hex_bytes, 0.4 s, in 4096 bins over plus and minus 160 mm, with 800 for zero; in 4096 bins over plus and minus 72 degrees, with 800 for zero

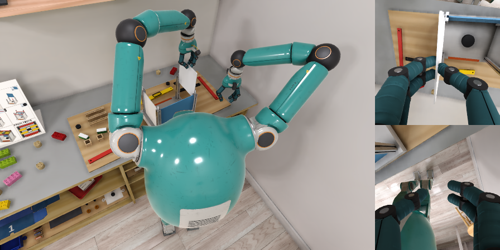R 256 747 749, -1 100 0, 99 1 14, 31, tips 0 -25 145, 12 23 147, -12 23 147. L 54 646 863, 10 99 7, -81 12 -57, 0, tips 0 7 145, 12 -7 147, -12 -7 146. Base. Camera 1001, 6 79 61, 100 -8 0

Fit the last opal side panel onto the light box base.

800800800800800800C21800800800800800800800800800806858B01800800800FFF800800800800800800800800800800800800
